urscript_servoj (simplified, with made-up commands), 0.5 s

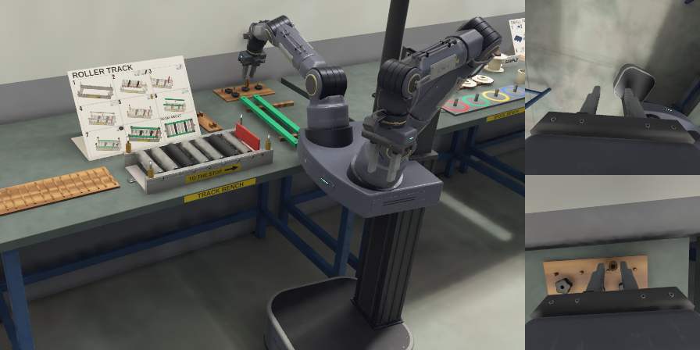R joints 84 56 -25 33 30 56 -21, 54 -892 60, 5 -30 -95, -99 -17 0, 28. L joints -16 -15 -38 99 -27 85 -1, 267 446 333, 0 0 -100, 34 -94 0, 43. Torso joints 581. Base. Camera 1012 1426 981, -36 -79 -49, -92 38 6
right: servoj([1.4743, 0.9802, -0.4441, 0.5826, 0.5311, 0.9807, -0.3706])
right: rq_move(190)
left: servoj([-0.2761, -0.2591, -0.6603, 1.7293, -0.4796, 1.4911, -0.0179])
left: rq_move(155)
set_torso([0.581])
set_base([0.000, 0.000, 0.0000])

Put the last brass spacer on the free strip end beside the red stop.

right: servoj([1.4815, 1.0201, -0.4345, 0.5748, 0.5362, 0.9474, -0.3765])
right: rq_move(255)
set_base([0.000, 0.000, 0.0005])
